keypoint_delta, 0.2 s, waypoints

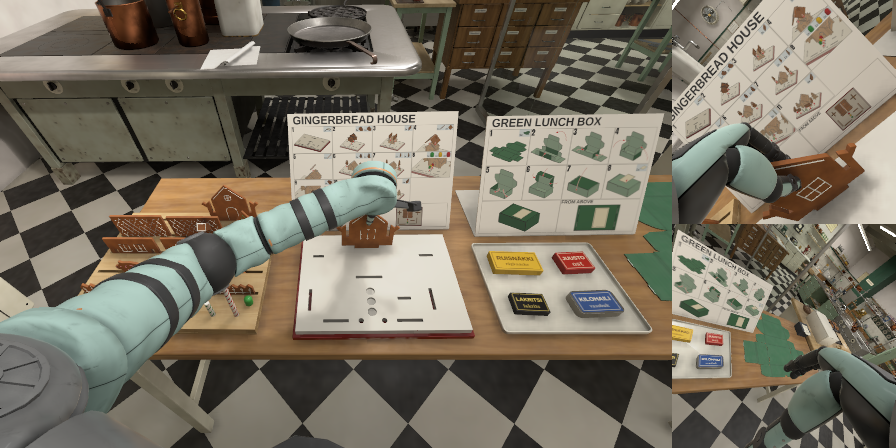R 500 209 133, -1 100 -1, 73 1 68, 81, tips 13 -10 103, 18 89 104, 3 90 105. L 67 510 521, 3 100 4, 9 4 -100, 2, tips 12 -31 104, 17 -44 106, 3 -46 105. Base. Camera 1485, -1 71 70, 100 1 0

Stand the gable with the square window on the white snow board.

R500500500500500500500500500t500500500 L499506500500499504501499495t502487496i500509497m501503499 B500500500
